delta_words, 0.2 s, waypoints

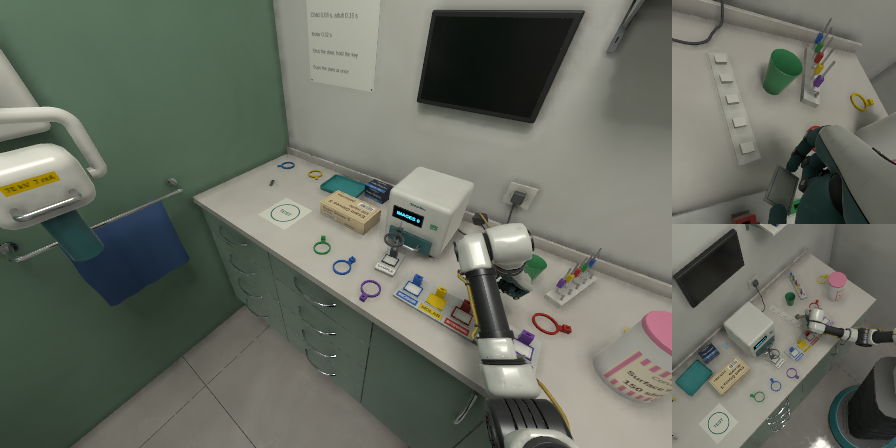R 396 571 430, -20 98 5, 96 18 20, 22, tips 17 21 107, 17 72 108, 7 45 67, -10 41 59, -22 40 54. Base. Camera 669, 0 63 78, 100 0 0

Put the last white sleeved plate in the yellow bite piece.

R left 1 down 4 away 7 tipnear 1 close 15t500503499i501496499m500500500r500499501l501500501 B483500500
